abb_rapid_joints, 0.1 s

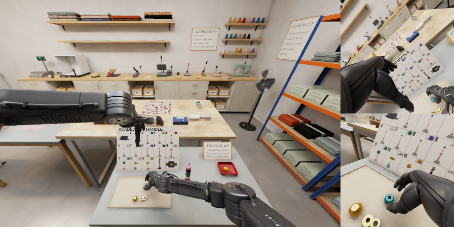R joints 50 9 -92 70 20 -32 91, 510 125 44, -9 49 -87, 98 17 0, 38, tips 13 14 105, 20 64 105, 5 65 105, -9 34 55, -18 33 50. L joints 127 40 -114 118 78 -69 80, 502 114 424, 0 0 -100, -100 0 0, 81, tips 13 10 103, 18 -89 104, 3 -90 105, -11 -90 102, -24 -88 86. Torso joints 822. Base. Camera 145 -1 736, 86 -2 -51, -2 -100 0
T_ROB_R: MoveAbsJ [50.3,9.1,-91.8,70.2,19.8,-31.9,91.4], vmax, fine, tool0;
T_ROB_R: g_MoveTo 38.0;
T_ROB_R: Set_thumb [12.6,13.9,104.7];
T_ROB_R: Set_index [20.0,64.3,105.2];
T_ROB_R: Set_middle [5.1,64.6,105.0];
T_ROB_R: Set_ring [-8.7,33.8,55.3];
T_ROB_R: Set_little [-17.6,33.0,50.1];
T_ROB_L: MoveAbsJ [127.0,40.1,-113.5,118.4,78.3,-69.5,80.5], vmax, fine, tool0;
T_ROB_L: g_MoveTo 80.6;
T_ROB_L: Set_thumb [12.7,10.4,103.3];
T_ROB_L: Set_index [17.7,-89.1,104.2];
T_ROB_L: Set_middle [3.4,-89.6,105.2];
T_ROB_L: Set_ring [-10.5,-90.1,102.1];
T_ROB_L: Set_little [-23.6,-87.9,85.7];
Set_torso [821.6];
Set_base [0.0,0.0,0.0];

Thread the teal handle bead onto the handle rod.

T_ROB_R: MoveAbsJ [49.7,8.2,-91.7,68.6,19.2,-31.2,91.5], vmax, fine, tool0;
T_ROB_R: g_MoveTo 38.5;
T_ROB_R: Set_thumb [12.8,13.9,104.8];
T_ROB_R: Set_index [19.9,64.8,105.1];
T_ROB_R: Set_middle [5.1,64.7,105.0];
T_ROB_R: Set_ring [-8.7,33.8,55.4];
T_ROB_R: Set_little [-18.0,33.0,49.3];
Set_base [0.2,0.0,0.0];
